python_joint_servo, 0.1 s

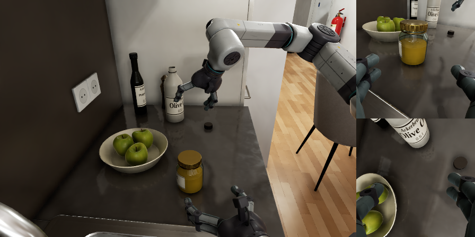R joints -13 117 47 102 -96 86 16, 614 -421 151, 43 -36 -83, -89 -30 -33, 94, tips 0 -56 145, 12 54 147, -12 54 147. L joints 99 47 -85 125 -145 22 -38, 540 -83 60, 48 -85 -20, -87 -49 0, 105, tips 0 62 145, 12 -60 146, -12 -60 146. Torso joints 137. Camera 550 315 492, 14 -87 -48, -99 -13 -4
right.servo_j([-0.229, 2.037, 0.817, 1.788, -1.678, 1.509, 0.278])
right.gripper.move(0.094)
right.move_thumb(0.000, -0.056, 0.145)
right.move_index(0.012, 0.054, 0.147)
right.move_middle(-0.012, 0.054, 0.147)
left.servo_j([1.733, 0.823, -1.490, 2.189, -2.536, 0.389, -0.656])
left.gripper.move(0.105)
left.move_thumb(0.000, 0.062, 0.145)
left.move_index(0.012, -0.060, 0.146)
left.move_middle(-0.012, -0.060, 0.146)
torso.move(0.137)

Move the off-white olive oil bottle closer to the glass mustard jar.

right.servo_j([-0.177, 1.975, 0.748, 1.801, -1.843, 1.462, -0.121])
right.move_thumb(0.000, -0.057, 0.145)
right.move_index(0.012, 0.055, 0.147)
right.move_middle(-0.012, 0.055, 0.147)
left.servo_j([1.733, 0.821, -1.491, 2.187, -2.536, 0.389, -0.656])
